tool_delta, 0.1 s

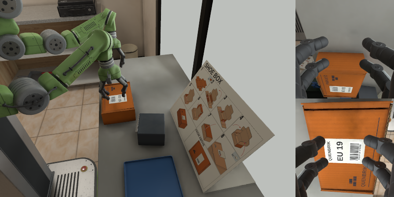R -161 532 694, 9 100 2, -98 9 -18, 54, tips 19 -35 147, 18 35 146, -18 35 146, -18 -35 147. L -199 542 975, 6 95 -30, 98 0 19, 48, tips 18 32 147, 18 -32 147, -18 -32 147, -18 32 146. Base. Camera 658, -1 63 78, 100 2 0

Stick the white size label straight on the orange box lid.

R476495525504501500501t499500500i500500500m500500500 L500500500t500499500i500500500m500500500r500500500 B500500500
